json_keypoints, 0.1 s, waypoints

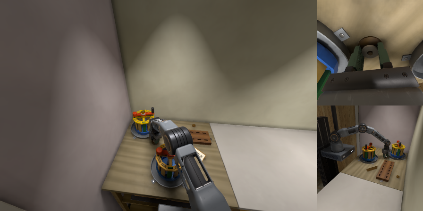R 588 274 24, 1 1 -100, -71 -71 -1, 35. Base. Camera 27 177 769, 80 10 -59, 12 -99 0
{"arm": {"points": [587.3, 272.8, 143.8, 607.3, 293.0, 24.0, 568.5, 254.3, 23.5]}, "base": [0.0, 0.0, 0.000]}

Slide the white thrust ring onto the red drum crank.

{"arm": {"points": [588.3, 274.5, 143.6, 594.8, 281.8, 23.5, 580.8, 267.5, 23.6]}}
